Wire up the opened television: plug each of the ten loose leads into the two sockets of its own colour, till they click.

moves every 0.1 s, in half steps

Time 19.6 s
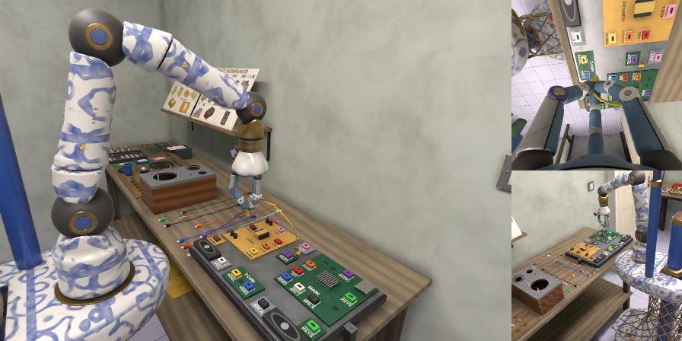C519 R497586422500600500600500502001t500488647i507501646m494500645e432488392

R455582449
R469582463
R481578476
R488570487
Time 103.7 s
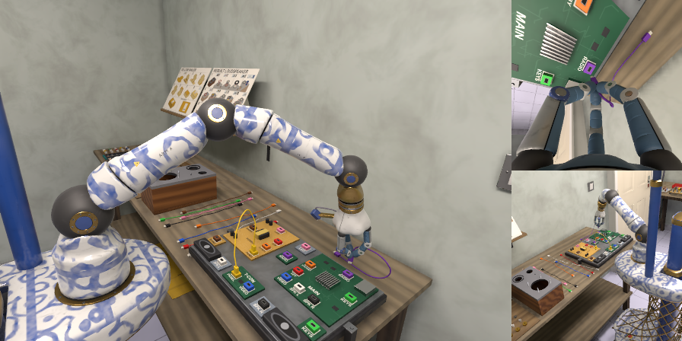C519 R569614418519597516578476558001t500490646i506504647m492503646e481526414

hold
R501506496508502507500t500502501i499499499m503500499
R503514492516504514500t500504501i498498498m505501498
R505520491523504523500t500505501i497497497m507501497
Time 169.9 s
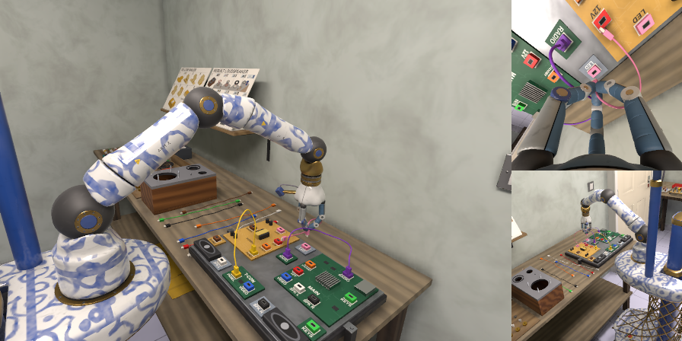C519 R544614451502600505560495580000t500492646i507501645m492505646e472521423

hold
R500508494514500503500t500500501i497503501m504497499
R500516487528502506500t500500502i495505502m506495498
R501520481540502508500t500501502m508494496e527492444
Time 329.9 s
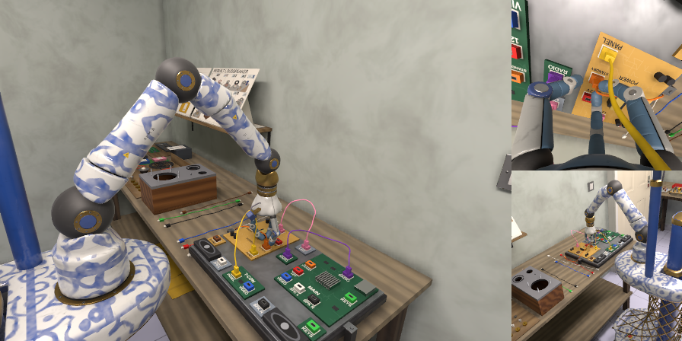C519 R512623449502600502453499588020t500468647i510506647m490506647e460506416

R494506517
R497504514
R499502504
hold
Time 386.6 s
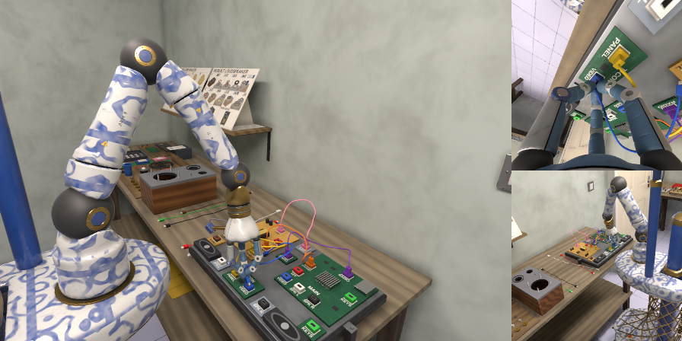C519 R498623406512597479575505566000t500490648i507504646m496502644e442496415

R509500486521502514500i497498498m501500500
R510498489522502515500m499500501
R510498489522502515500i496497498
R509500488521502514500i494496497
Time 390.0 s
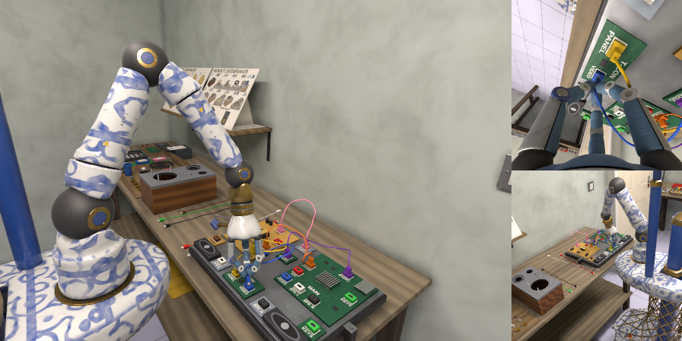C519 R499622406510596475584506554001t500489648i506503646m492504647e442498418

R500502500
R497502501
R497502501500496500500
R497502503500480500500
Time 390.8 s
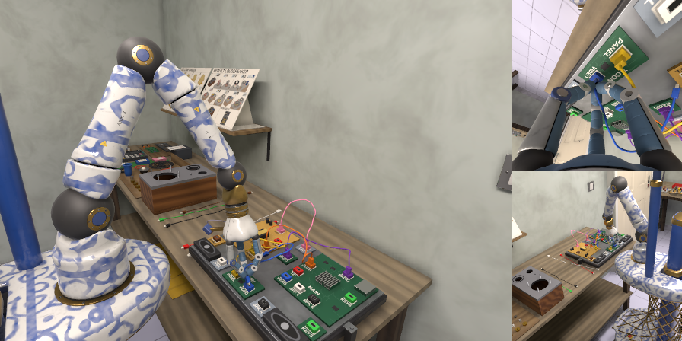C519 R498622406516596478570505571001t500489648i506504646m492504646e441496415

R500502500501498503500
R503502497507500511500
R509502493515502518500
R512502490518504519500
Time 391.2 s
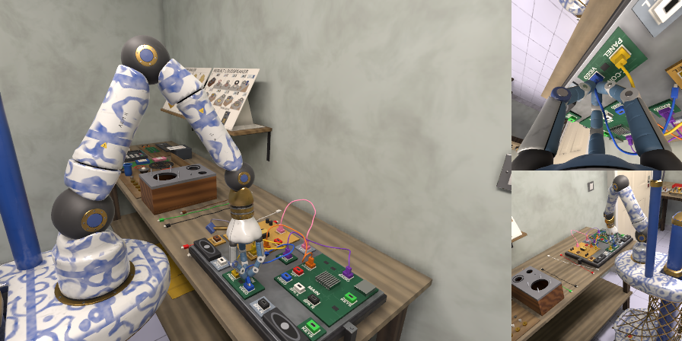C519 R499623406507599485570506571001t500489648i506504646m492504646e445496411

R510500489520504522500i499499499m503498498
R510500491520502522500t500504498m503498499
R510502491520502522500t500503498m502499499
R510502489520502522500t500504498m503498499
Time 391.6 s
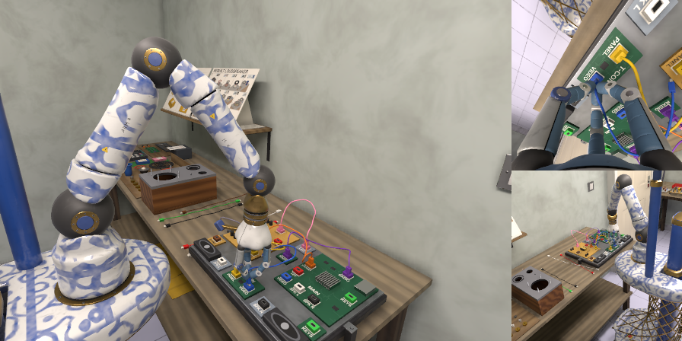C519 R500623405490600499570508571001t500489648i506504646m493504646e453497403

R508504490517502517500m505497498
R501502496505502498500t500503499i498498500m506496498
R495502502491502478500i497498499m504498498
R492502504490502480500t500504499i498498500m502499499
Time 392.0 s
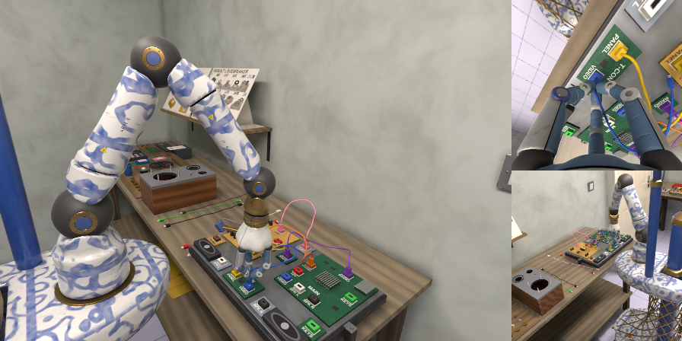C519 R500622404495600500571503570001t500489648i506504646m493503647e453497401

Rt500505498
Rt500507497i499499500
Rt500509495i499499499
Rt500510494i499498499
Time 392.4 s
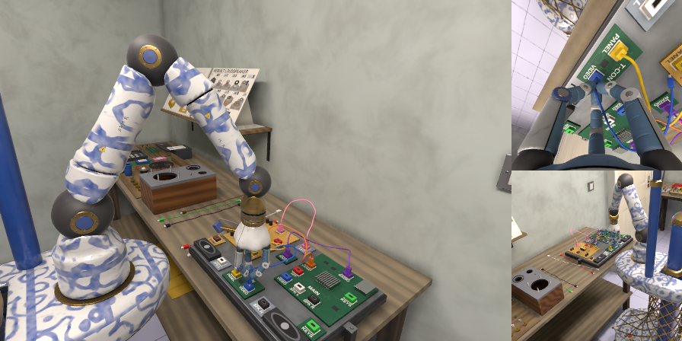C519 R500622404497600500572502570001t500491647i506505646m493504647e452496401

Rt500512493i499498499
R501502498498500499500t500505497i499498500
R501506498t500502499m502499499
R500508500i499496500
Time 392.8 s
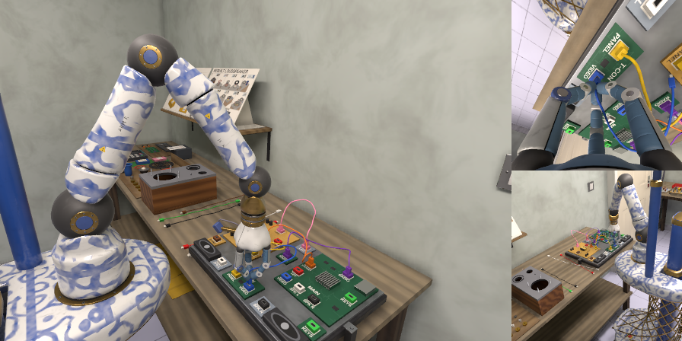C519 R500623404497600499572503570001t500491647i506505645m493504647e452496402

R500512500i498495500
R498514499t500504499i498495500
R499516497t500505498i497494500
R501516498t500504499i497494499
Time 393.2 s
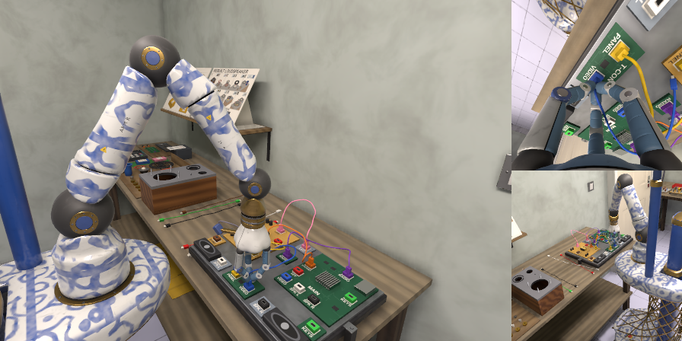C519 R500624404497600499572502570001t500490648i506503646m492503647e453497402

R501518498
R499522497t500504498i498496499
R499522497t500506497
Rt500508496
Rt500510495
Rt500511494m505500497
Rt500513493i499498500m507500496
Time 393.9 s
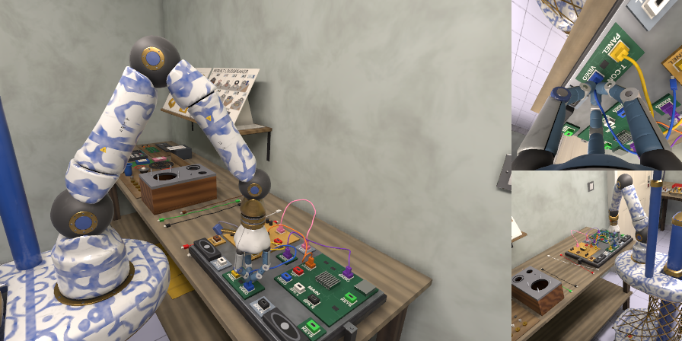C519 R500624404497600500572502570000t500490647i505503645m492503646e453497402

R501522498t500514493m509500495
R501522498t500502500m502500500
R501524498m504499499
Rt500502500m506498499
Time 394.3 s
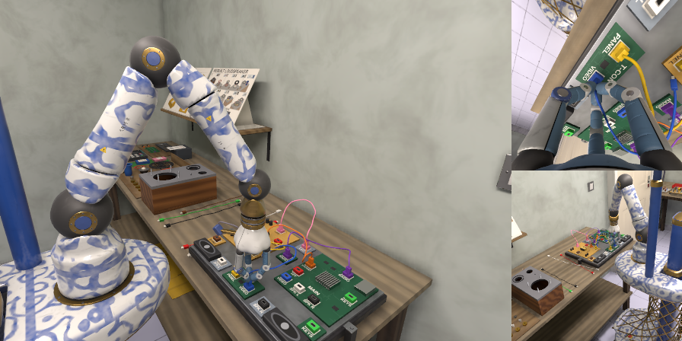C519 R500624404497600500572502570000t500491647i506504644m493504646e453497402

Rt500503500i499498501m507498499
Rt500504499m509497498
Rt500505498m510497497
hold
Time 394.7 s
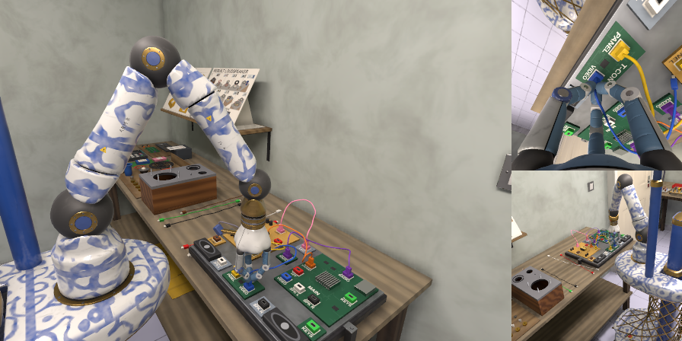C519 R501624404498600499572502570000t500491648i506503645m494503646e453497402

hold
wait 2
R498518499t500502499
R500510500t500504498
R500504500t500505496m505499498
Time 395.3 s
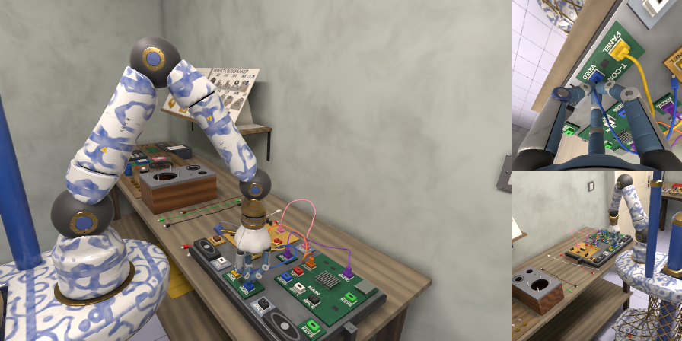C519 R501624404497600499572502570000t500490648i506502645m495502647e453497402

R500498500t500507495m505499498
R500496500t500509494
Rt500506497
Rt500503499
Rt500502500
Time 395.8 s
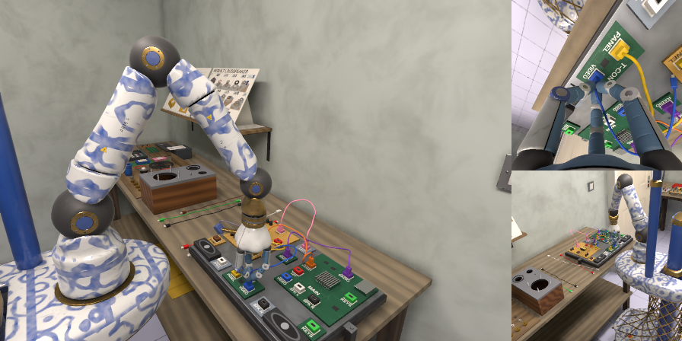C519 R501624404497600499572503570000t500490647i507503646m494503647e453497402

hold
hold
Rt500494499i503503500m495503500
hold
Rt500494499i502502500
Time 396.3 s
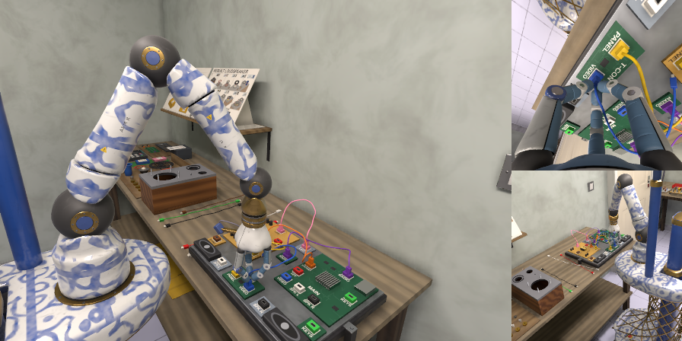C519 R501623404497600499572503570008t500485647i509505647m491505647e453497402

Rt500494499
Rt500493499
Rt500492500
Rt500490501
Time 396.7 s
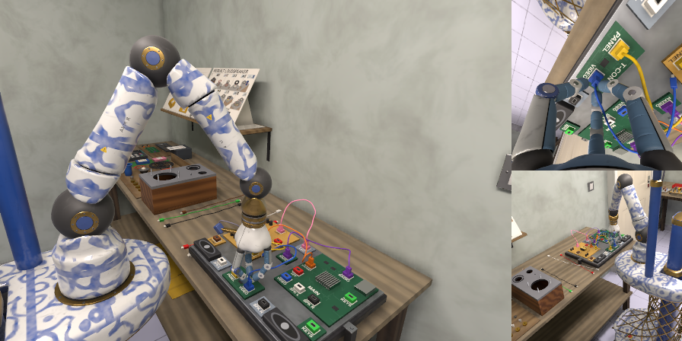C519 R501623404497600499572503570015t500476646i510506647m490506647e453497402

Rt500490501
hold
hold
hold
hold
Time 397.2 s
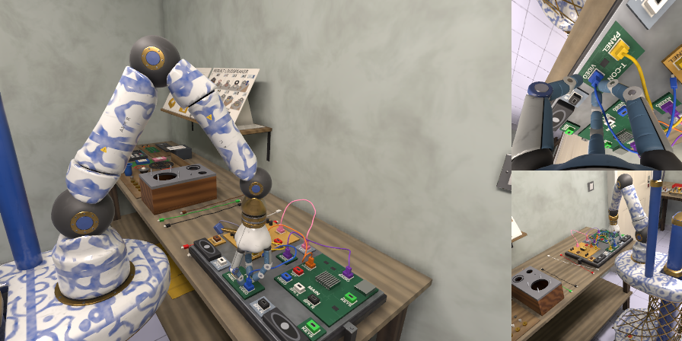C519 R501624404497600499572503570020t500468647i510506647m490506647e453497402

R503502503500528500500
R506502506500556500500
R505502504500566500500
R503502497502566501500
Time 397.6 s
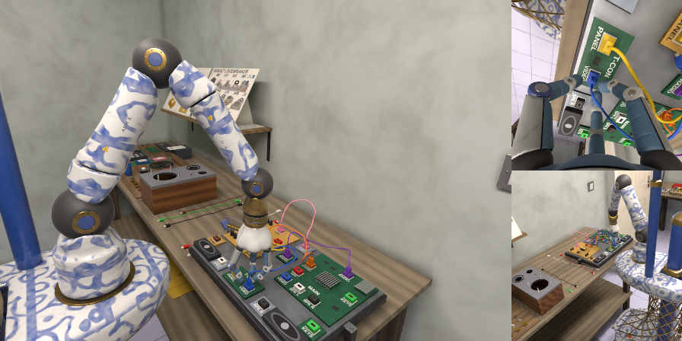C519 R502624405497600500591503542021t500468647i510506647m490506647e453497404

R502500494502566501500
R502500494500566500500
R500500494500564500500
R498500495500560500500
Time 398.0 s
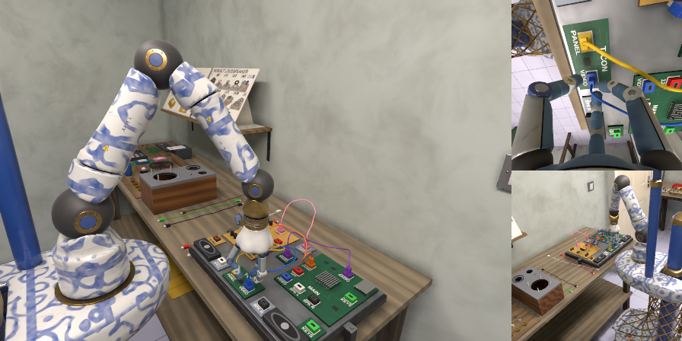C519 R502624404497600502600503493021t500468647i510506647m490506647e453498406

R499500497500538500500
hold
R501500498
hold
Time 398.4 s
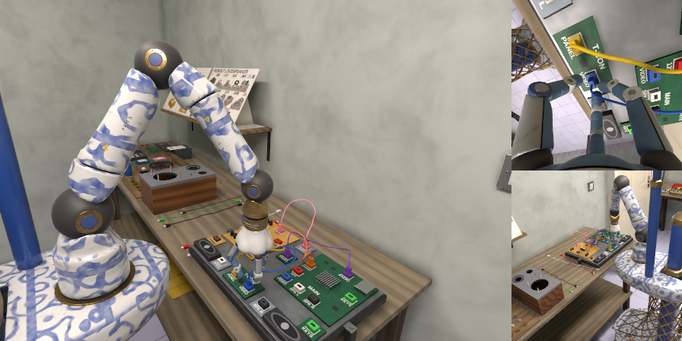C519 R502624403498600502597503476021t500468647i510506647m490506647e453498407

hold
hold
Ri495497499m505497498
hold
Ri496498499
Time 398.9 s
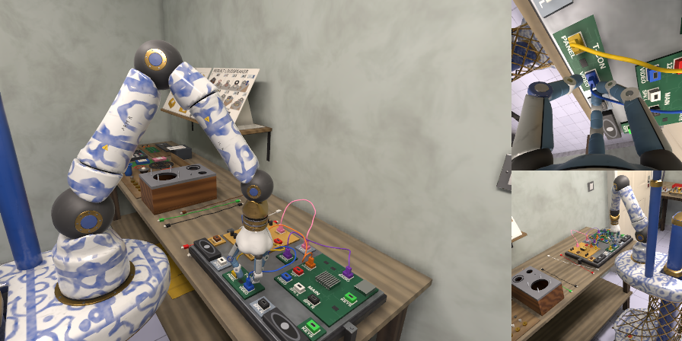C519 R502624403498600502597503476016t500468647i507504646m492504646e453498407

hold
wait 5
R504494508
R509488516
R513486522503504492500
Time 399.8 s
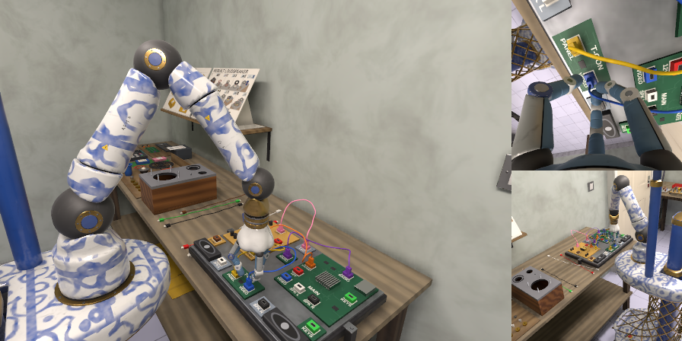C519 R503623405498600502597503476015t500468647i507503646m493503646e452498408

R516486525507508486500
R519484528515514471500
R524486528520518463500
R517488517518516468500
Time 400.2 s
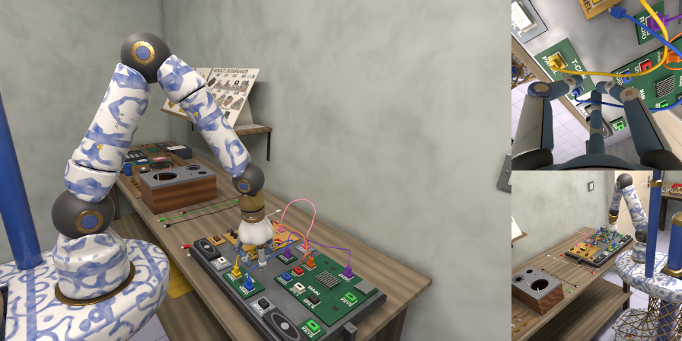C519 R508620411517598511593487467015t500468647i507503646m493503646e447494403

R512492507511510481500
R511496504507506486500
R511496506509506486500
R511494506509506486500
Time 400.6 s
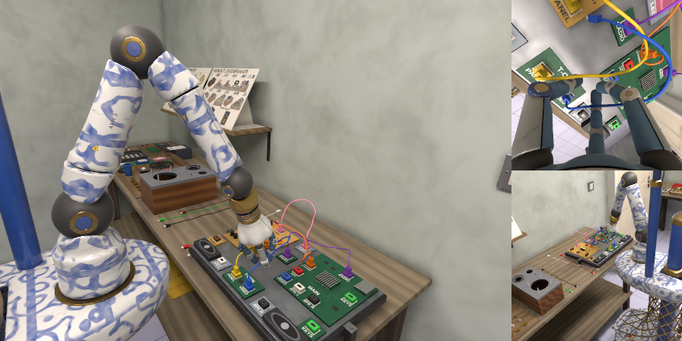C519 R511619413531594517589478459015t500468647i507503646m493503646e446493396

R508496503509506488500e503496469
R501502504507506492500e499500504
R506498506509506488500e491502543
R520492509514508479500e491506559
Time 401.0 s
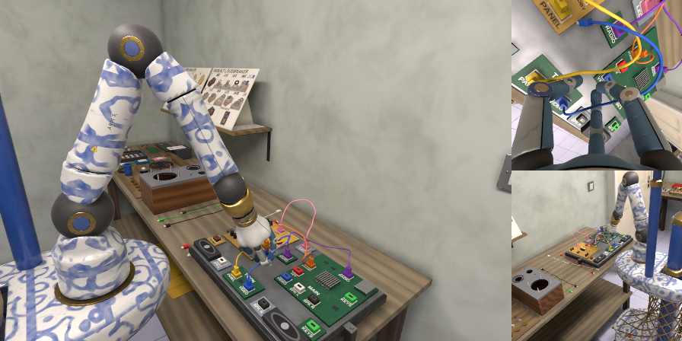C519 R511619414537591520585475454015t500468647i507503646m493503646e446492397

R528492506518512473500e499514561
R531492503520514469500e506518560
R531490503520514469500e518524551
R532492501522512470500
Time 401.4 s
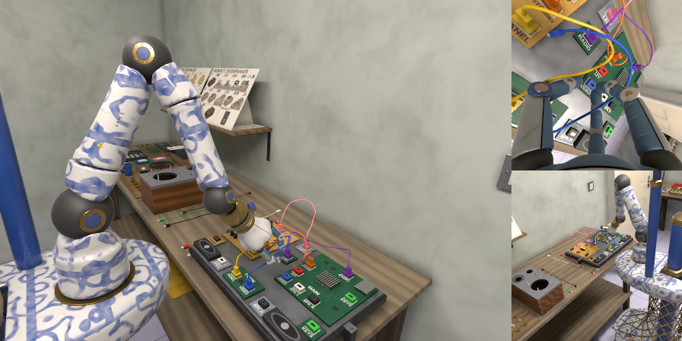C519 R519616415558576528573465442015t500468647i507503646m493503646e447496409

R530494500517510476500
R526496499509506486500
R515496499
R506498500503500499500
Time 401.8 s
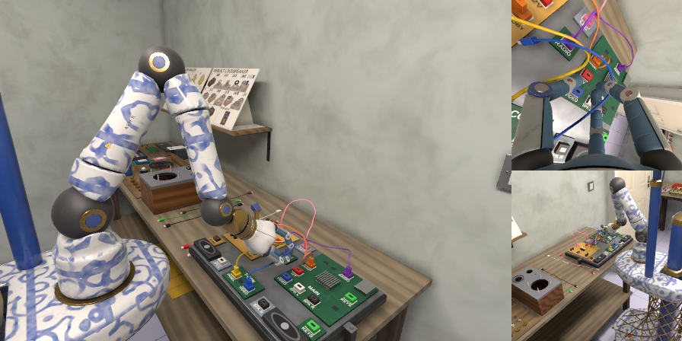C519 R524615415568566531566462435015t500468647i507503646m493503646e452500414

hold
hold
Rt500504500
Rt500506503
Rt500506503
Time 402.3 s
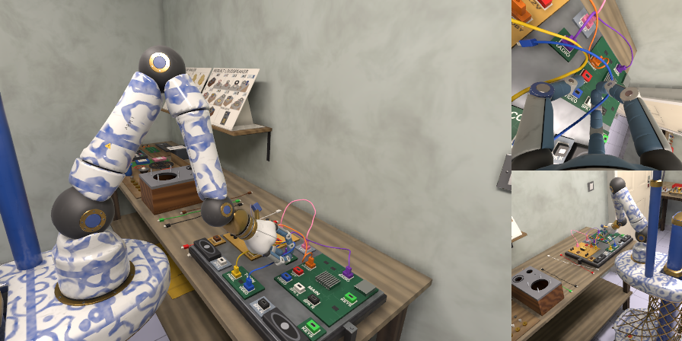C519 R524615415568566532566463435013t500471647i507503646m493503646e452500414

Rt500507502
Rt500511500
Rt500512498
Rt500513497
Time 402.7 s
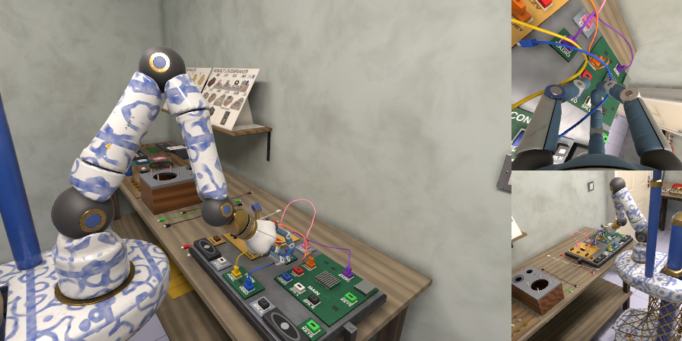C519 R524615416568566532566463435006t500482649i507503646m493503646e452500414

Rt500510497
hold
hold
hold
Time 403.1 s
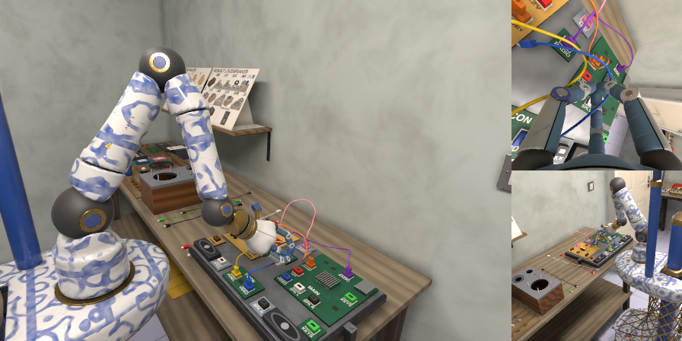C519 R524615416568566532566463435001t500491647i507504646m493504646e452500414

Rt500501500i506503500
hold
Ri506503500
Ri506504500
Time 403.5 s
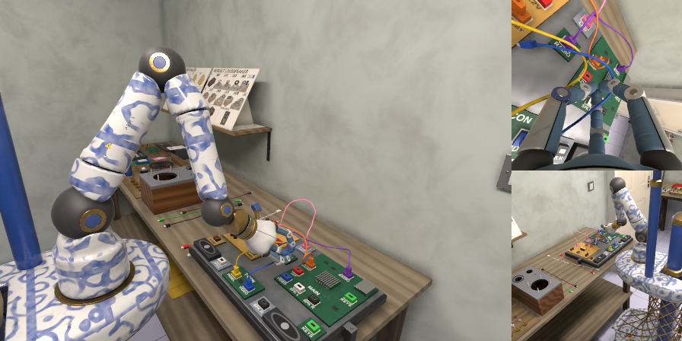C519 R524615416568566532566463435003t500491647i511506646m493504646e452500414

Ri506504500
R500500500i507505501
Ri507505501
hold
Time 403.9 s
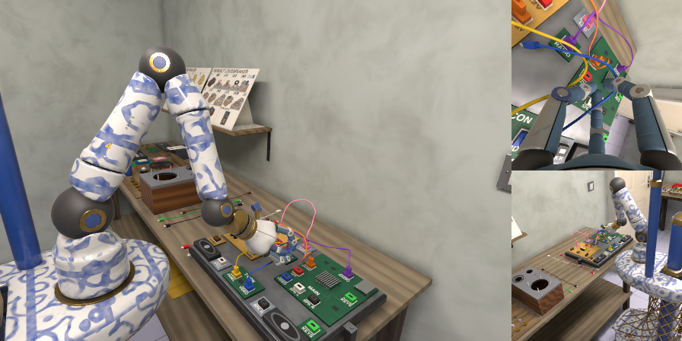C519 R524615416568566532566463435008t500491647i517510646m493504646e452500414

hold
hold
hold
R510488508501498498500
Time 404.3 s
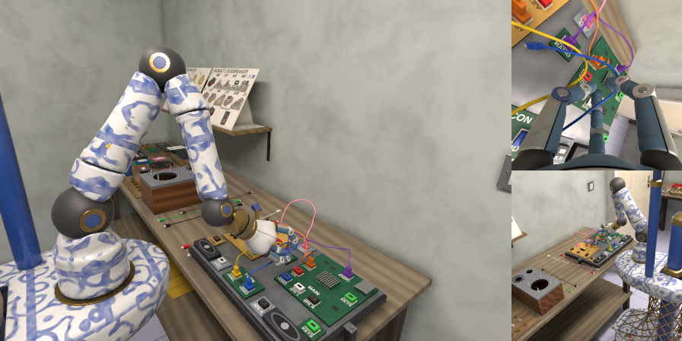C519 R524615415568566532566463435010t500491647i520512646m493504646e452500414

R522474516502496494500
R530464524503492492500
R537462528505488491500i502501501
R549460535505488491500
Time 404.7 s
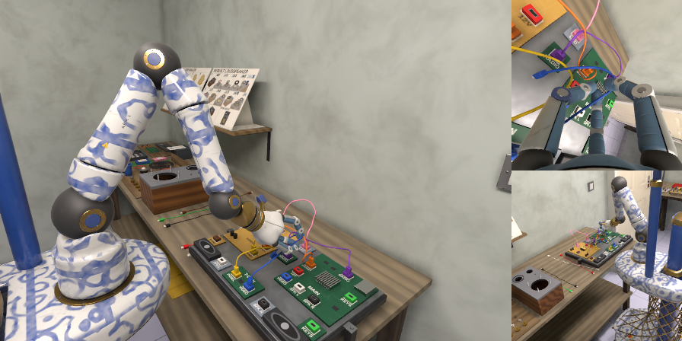C519 R530608421569562537568461438009t500491647i518511645m493504646e450498412

R557462542503490492500
R556470539502494494500
R553480536
R550488533
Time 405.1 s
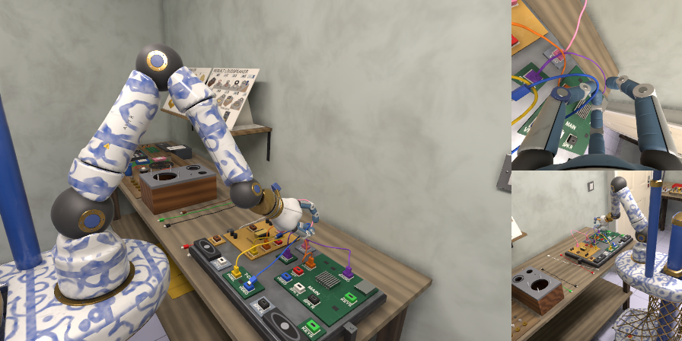C519 R542602429570558542570459441011t500490647i521512647m494504646e452499412

R544496526
R531498520
R521500514
R511500506
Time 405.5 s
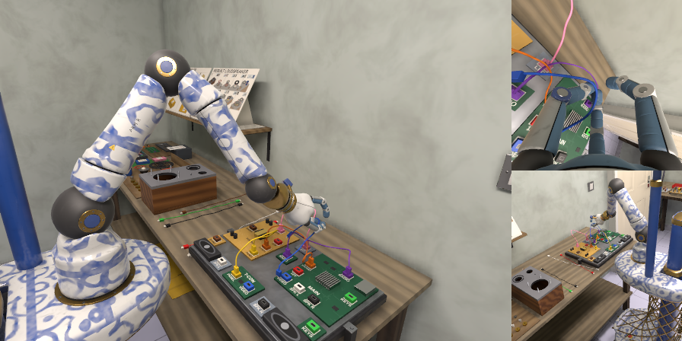C519 R550601434570558542570459441011t500491647i521512647m494504646e455502415

R504500501
hold
hold
hold
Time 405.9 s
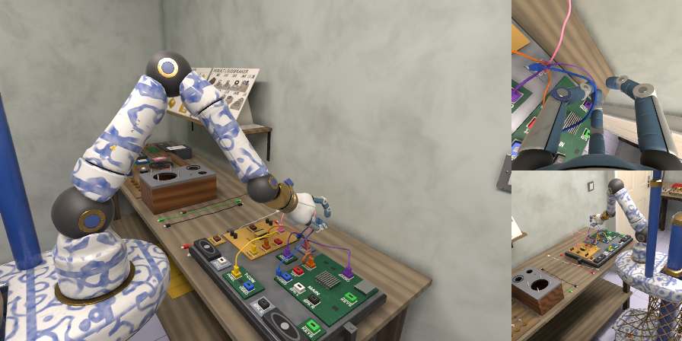C519 R551601434570558542569459441011t500491647i521512647m494504646e455502415

hold
Ri494496500
hold
hold
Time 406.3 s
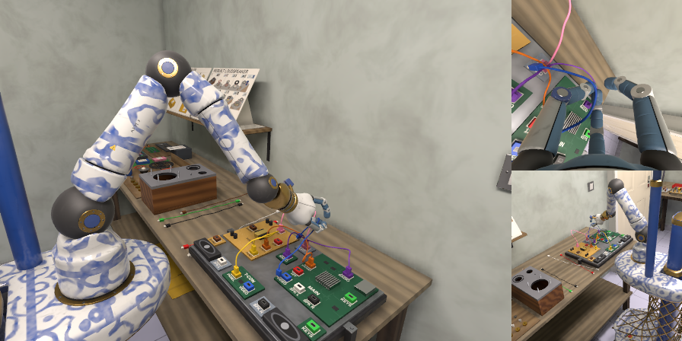C519 R550601434570558542569459441008t500491647i517510647m494504646e455502415

hold
hold
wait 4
Ri493496501
Ri493496501
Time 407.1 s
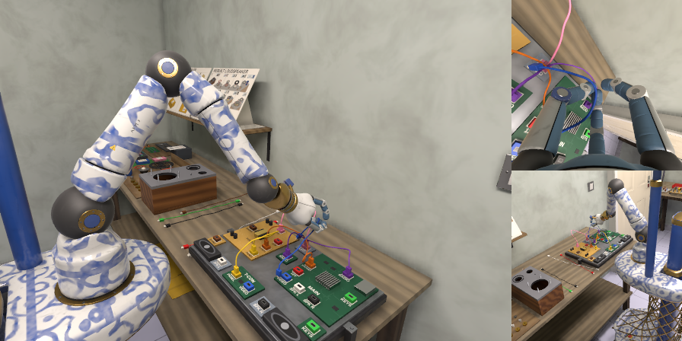C519 R550601434570558542569459441004t500491647i513507648m494504646e455502415

Ri493496500
Ri496498499
hold
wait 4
R493484495
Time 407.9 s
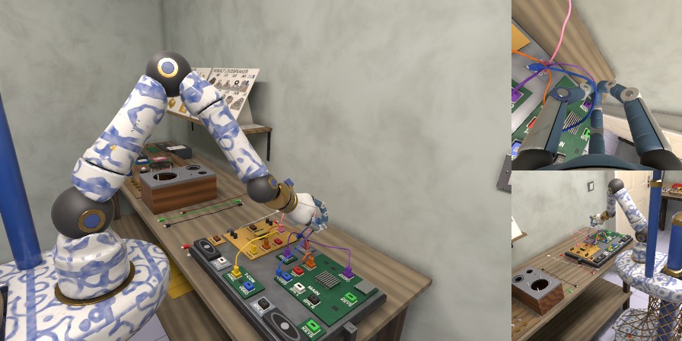C519 R550601434570558542569459441001t500491647i508505648m494504646e455502415

R488466493499500502500
R482450491495498509500
R479446492488496515500
R479450492488496517500
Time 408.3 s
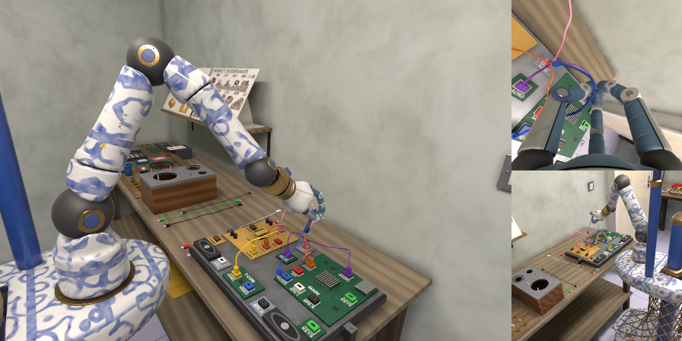C519 R547594433567562541572461442001t500491647i508505648m494503646e447495406

R485456495488496517500
R489460496485496518500
R489462496485496518500
R482454504480494525500
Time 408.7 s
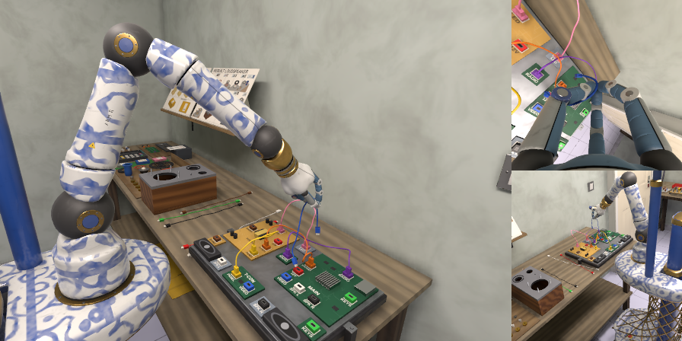C519 R543583432556575535579465449001t500491647i508505648m494503646e441491401

R475440510475492534500
R470436517471492538500i499499499
R469434527470492540500
R466440541470492540500
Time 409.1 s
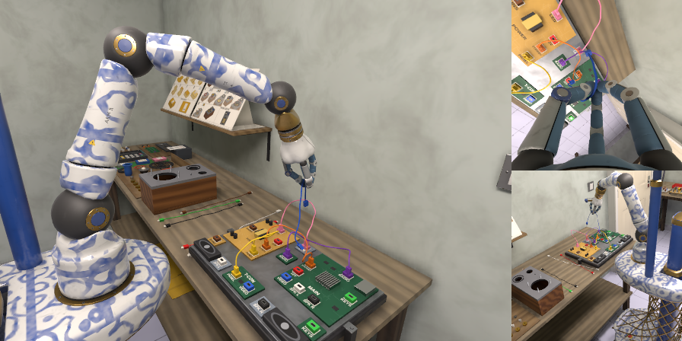C519 R538571435536590524588476459001t500491647i508505647m494503646e439493408

R460448551472490541500
R454460556480492533500
R448472560488494521500
R443482562495496513500
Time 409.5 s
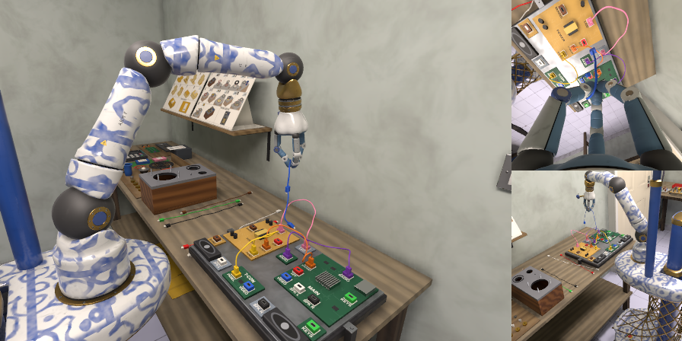C519 R527560447510599507594493467001t500491647i508504647m494503646e443498417

R443492564
R443498564
R441498562
R443498562
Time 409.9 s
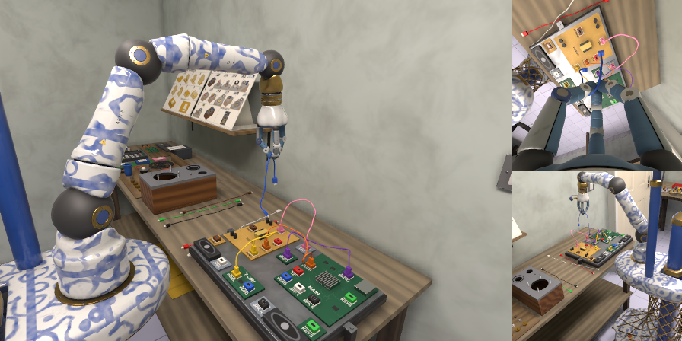C519 R514559460508599507595495468001t500491647i508504647m494503646e437496419

R443500562
R443502562
R443502562
R443504562
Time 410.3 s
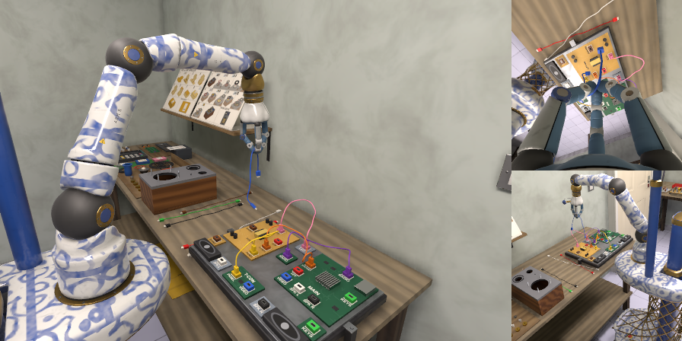C519 R501559474508599507595495468001t500491647i508504647m494503646e431496422

R444506561
R445512559
R443518558
R443526556
